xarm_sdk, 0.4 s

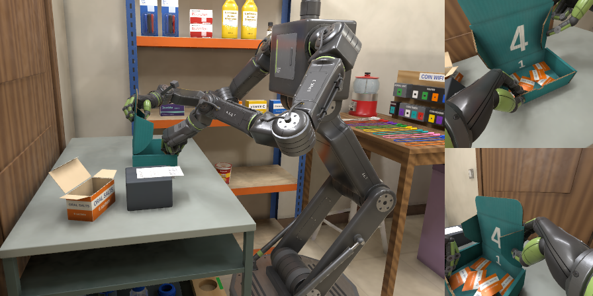R 589 -130 146, 19 73 -65, 82 25 52, 16, tips 15 30 122, 24 65 125, 6 56 122, -10 43 56, -22 42 52. L 472 10 56, -1 -45 -90, -100 6 -1, 0, tips 16 -40 123, 23 -52 126, 7 -51 124, -10 -43 56, -22 -42 51. Base. Camera 593 1127 372, -24 -94 -26, -97 24 2
right.set_servo_cartesian([589.1, -129.6, 145.6, 141.7, -33.5, 130.8])
right.set_gripper_position(138)
right.move_thumb(15.0, 29.8, 122.4)
right.move_index(23.6, 64.7, 124.9)
right.move_middle(5.7, 56.2, 121.6)
right.move_ring(-9.8, 42.6, 56.4)
right.move_little(-21.8, 42.0, 51.6)
left.set_servo_cartesian([471.8, 9.7, 56.2, -179.1, -26.4, -93.9])
left.set_gripper_position(0)
left.move_thumb(15.9, -40.2, 123.4)
left.move_index(23.1, -52.0, 125.7)
left.move_middle(6.9, -51.3, 123.8)
left.move_ring(-9.9, -43.3, 55.7)
left.move_little(-21.8, -41.6, 51.2)
base.move(0.0, 0.0, 0.0)

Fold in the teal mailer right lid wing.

right.set_servo_cartesian([585.3, -135.4, 148.0, 141.7, -33.5, 130.9])
right.set_gripper_position(637)
right.move_thumb(15.2, -3.3, 122.6)
right.move_index(23.7, 85.4, 125.2)
right.move_middle(5.7, 82.2, 124.6)
right.move_ring(-9.7, 38.6, 63.4)
right.move_little(-20.7, 39.7, 57.9)
left.set_servo_cartesian([468.8, 9.9, 46.6, -180.0, -26.0, -93.6])
left.set_gripper_position(2)
left.move_thumb(19.8, -75.2, 103.7)
left.move_index(18.5, -31.7, 115.6)
left.move_middle(4.9, -35.3, 114.9)
left.move_ring(-10.0, -43.5, 55.5)
left.move_little(-21.4, -41.6, 51.2)
base.move(0.1, -0.1, 0.0)
